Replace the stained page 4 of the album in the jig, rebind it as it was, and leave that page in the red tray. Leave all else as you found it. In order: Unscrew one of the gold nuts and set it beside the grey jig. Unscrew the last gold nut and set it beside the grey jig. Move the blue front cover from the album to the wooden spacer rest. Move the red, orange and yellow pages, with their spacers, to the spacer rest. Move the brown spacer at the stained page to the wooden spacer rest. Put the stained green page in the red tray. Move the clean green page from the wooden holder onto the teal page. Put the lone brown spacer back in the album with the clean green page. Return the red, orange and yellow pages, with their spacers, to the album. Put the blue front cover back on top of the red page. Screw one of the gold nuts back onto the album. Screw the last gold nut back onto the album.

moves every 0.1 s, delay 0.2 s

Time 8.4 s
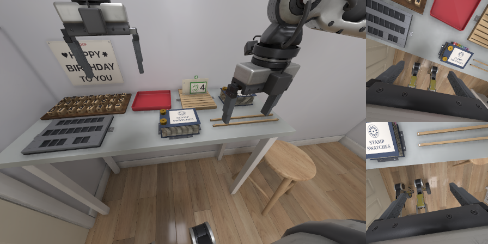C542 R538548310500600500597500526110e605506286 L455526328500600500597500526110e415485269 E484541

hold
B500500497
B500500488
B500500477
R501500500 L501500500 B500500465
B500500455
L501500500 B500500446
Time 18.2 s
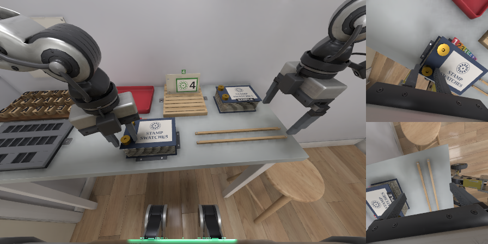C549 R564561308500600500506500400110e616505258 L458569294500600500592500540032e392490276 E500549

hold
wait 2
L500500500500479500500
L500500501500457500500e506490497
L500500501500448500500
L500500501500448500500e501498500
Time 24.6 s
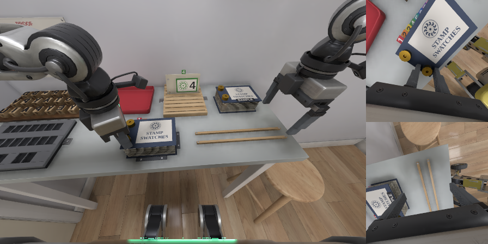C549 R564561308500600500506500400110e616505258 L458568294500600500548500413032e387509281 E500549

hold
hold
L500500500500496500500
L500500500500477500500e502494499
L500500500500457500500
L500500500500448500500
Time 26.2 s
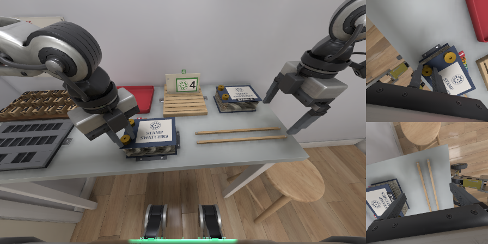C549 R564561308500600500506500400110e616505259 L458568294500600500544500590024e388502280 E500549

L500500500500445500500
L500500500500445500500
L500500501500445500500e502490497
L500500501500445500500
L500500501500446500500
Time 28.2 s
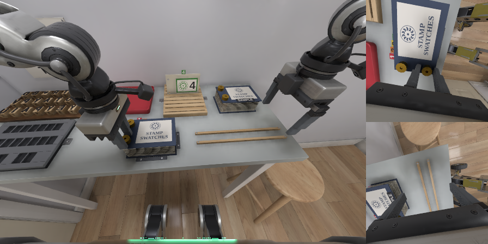C549 R564561308500600500506500400110e616505258 L458568294500600500498500400032e394485274 E500549

hold
L500500500500523500500e499503501
L500500500500546500500
L500500500500554500500
L500501500500554500500
L500501500500554500500e496509503
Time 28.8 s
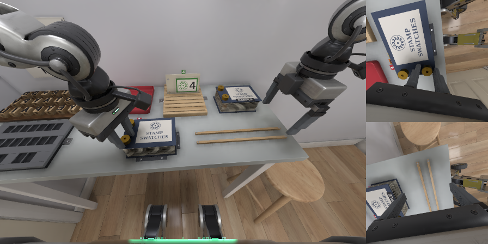C549 R564561308500600500506500400110e616505258 L458568294500600500439500421032e393488275 E500549

L500500500500555500500
L500500500500555500500
L500500500500554500500
L500500500500554500500e497507503
L500500500500555500500
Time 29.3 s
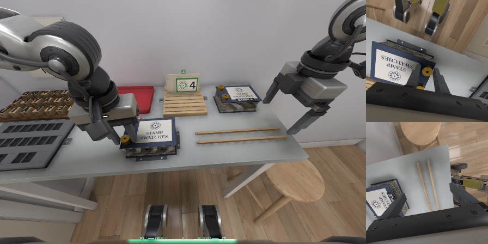C549 R564561308500600500506500400110e616505258 L458568294500600500400500502032e390494277 E500549

L500501500500555500500
L500501500500554500500e497508502
L500500500500554500500
L500500500500554500500
L500500500500554500500e498506501
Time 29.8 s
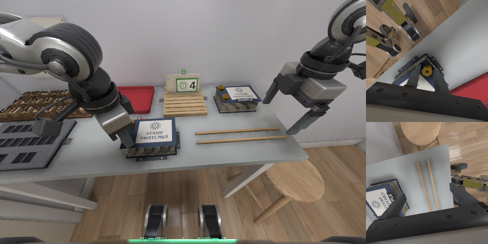C549 R564561308500600500506500400110e616505259 L458568294500600500459500591032e389498279 E500549

L500500500500555500500
L500500500500555500500
L500500500500554500500e498506502
L500500500500554500500
L500500500499555500500
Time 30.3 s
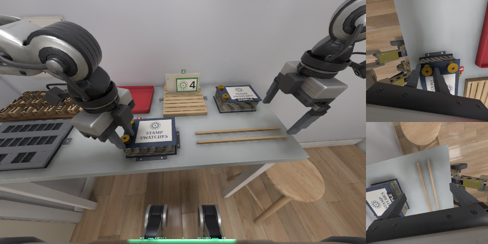C549 R564561308500600500506500400110e616505258 L458568294500600501557500582032e388502280 E500549

L500501500499555500500e498505501
L500500500500554500500
L500500500500554500500
L500500500500555500500e499506502
L500500500500555500500
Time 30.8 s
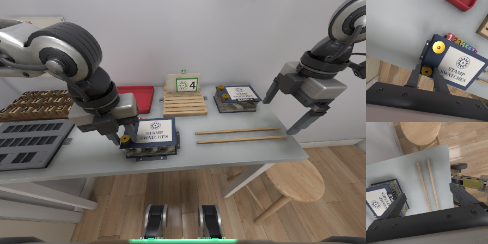C549 R564561308500600500506500400110e616505258 L458568294500600500600500504032e387506281 E500549

L500500500500554500500
L500501500500554500500e500504501
L500501500500551500500
L500500500500532500500
L500500500500511500500
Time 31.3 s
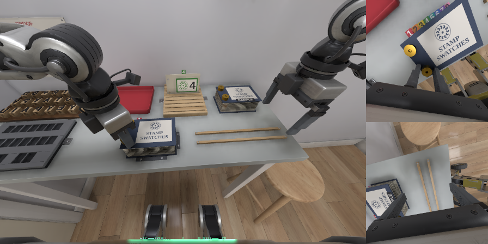C549 R564561308500600500506500400110e616505258 L458569294500600500557500418032e387509281 E500549

hold
L500500500500500500481
hold
hold
hold
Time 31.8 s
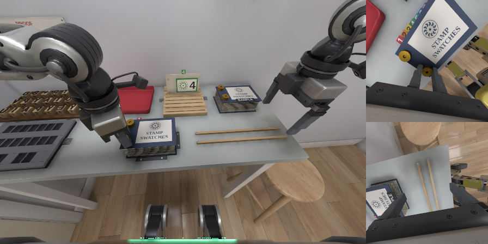C549 R564561308500600500506500400110e616505258 L458568294500600500548500412024e387509281 E500549

L500500500500496500500
L500500500500477500500
L500500500500457500500e502494499
L500500500500447500500
L500500500500446500500
L500500500500446500500e501493498
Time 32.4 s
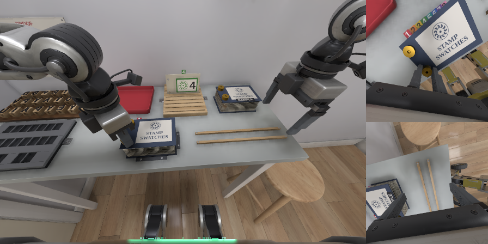C549 R564561308500600500506500400110e616505258 L458568294500600500581500441024e387508281 E500549

L500500500500445500500
L501499500500445500500
L501499500500446500500e501493499
L500500500500446500500
L500500500500445500500e500492497
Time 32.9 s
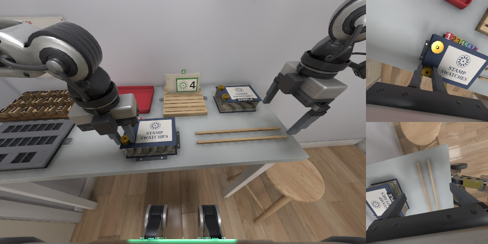C549 R564561308500600500506500400110e616505258 L458568294500600500592500539024e388504280 E500549

L500499500500445500500
L500499500500445500500
L500500500500445500500e502492498
L500500500500446500500
L500499501500446500500
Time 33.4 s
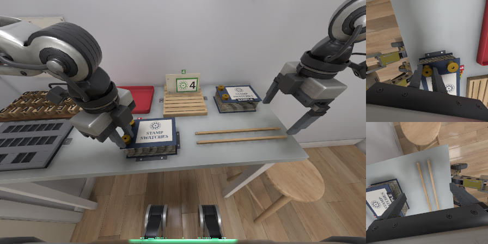C549 R564561308500600500506500400110e616505258 L458568294500600500514500599024e388500279 E500549

L500499501500445500500e504492498
L501500500500445500500
L501500500500446500500
L501499501500446500500e504490497
L500499501500445500500
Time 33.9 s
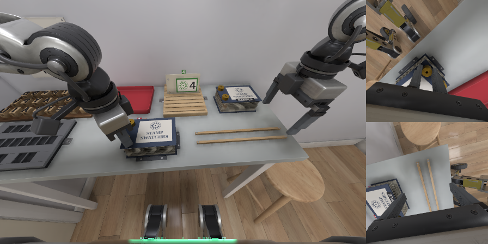C549 R564561308500600500506500400110e616505259 L458568294500600500423500563024e389497278 E500549

L500499501500445500500
L500500500500446500500e505489497
L500500500501446500500
L500500500500445500500
L500499500500445500500
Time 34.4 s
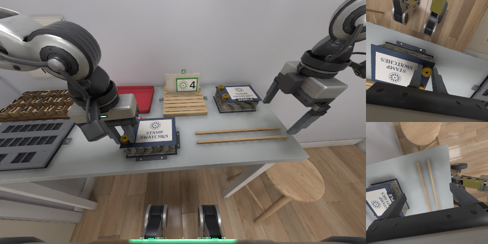C549 R564561308500600500506500400110e616505258 L458568294500600500406500467024e391491276 E500549

L500499500500445500500e506487496
L500499500500446500500
L500499500500449500510
L500499500500468500508
L500499500500489500500
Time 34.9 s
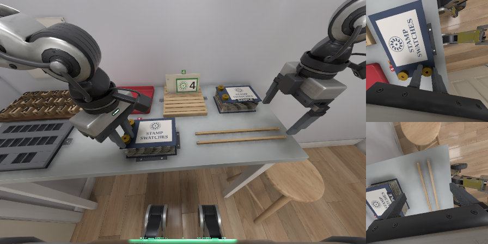C549 R564561308500600500506500400110e616505258 L458568294500600500479500402024e394486274 E500549

hold
hold
hold
L500500500500523500500
L500500500500546500500e496509503
L500501500500554500500
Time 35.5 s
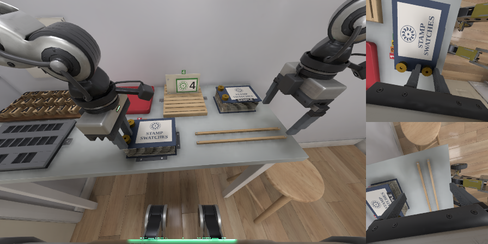C549 R564561308500600500506500400110e616505258 L458568294500600500494500400032e394486274 E500549

L500500500500554500500
L500500500500554500500
L500500500500555500500e497509503
L500500500500555500500
L500500500500554500500
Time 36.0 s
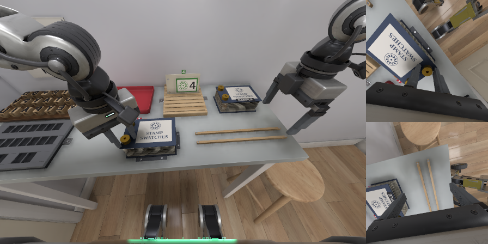C549 R564561308500600500506500400110e616505258 L458568294500600500412500452032e391492276 E500549

L500500500500554500500e497508503
L500500500500555500500
L500500500500555500500
L500501500500554500500e498507502
L500500500500554500500
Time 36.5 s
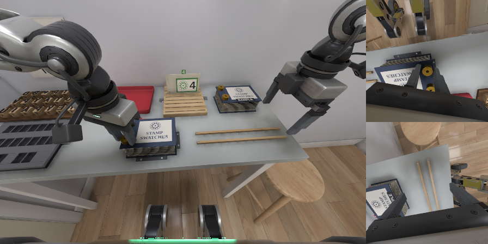C549 R564561308500600500506500400110e616505258 L458568294500600500414500551032e389497278 E500549

L500500500500555500500
L500500500500555500500e498506502
L500500500500554500500
L500500500500554500500
L500501500500555500500e498507502
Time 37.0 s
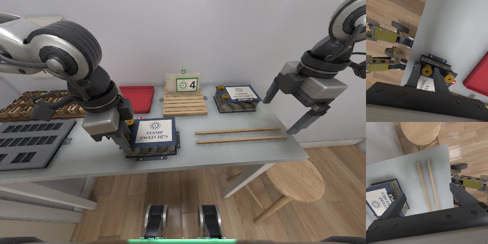C549 R564561308500600500506500400110e616505258 L458568294500600500499500600032e388500279 E500549

L500500500500555500500
L500500499500554500500
L500500500500554500500e499505501
L500500500500555500500
L500500500500555500500
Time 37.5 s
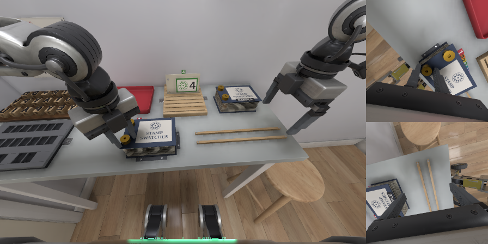C549 R564561308500600500506500400110e616505258 L458568294500600500585500553032e387505280 E500549

L500500500500554500500e499504501
L500500500500554500500
L500500500500555500500
L500500500500555500500
L500500500500550501500e501503502
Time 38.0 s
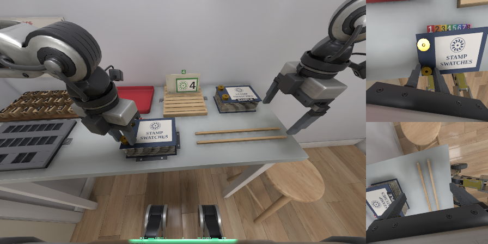C549 R564561308500600500506500400110e616505258 L458568294501600500583500445032e387508281 E500549

L500500500500531501500
L500500500500511500500
hold
L500500500500500500481
hold
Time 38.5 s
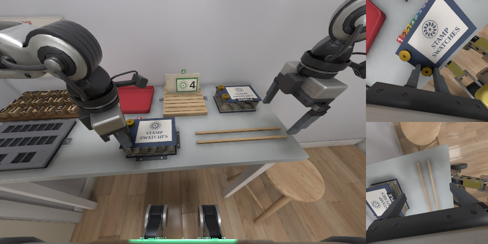C549 R564561308500600500506500400110e616505258 L458568294500600500548500412032e387509281 E500549

hold
hold
L500500500500496500500
L500500500500477500500
L500500500500457500500
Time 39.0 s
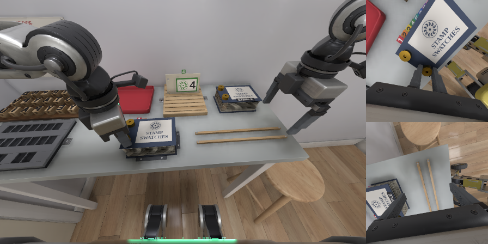C549 R564561308500600500506500400110e616505258 L458568294500600500549500413023e387509281 E500549

L500500500500448500500e501493499
L500500500500446500500
L500500500500445500500
L500500500500445500500e501493498
L500500500500445500500
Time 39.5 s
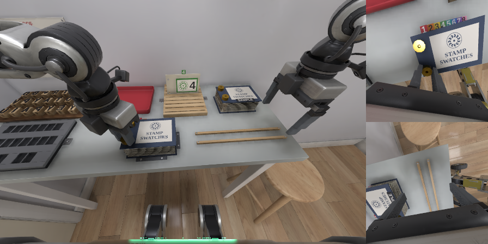C549 R564561308500600500506500400110e616505259 L458568294500600500597500478023e387507281 E500549

L501500500500446500500
L501500500500446500500e501492498
L500500500500445500500
L500500500500445500500
L500500500500446500500e501492498
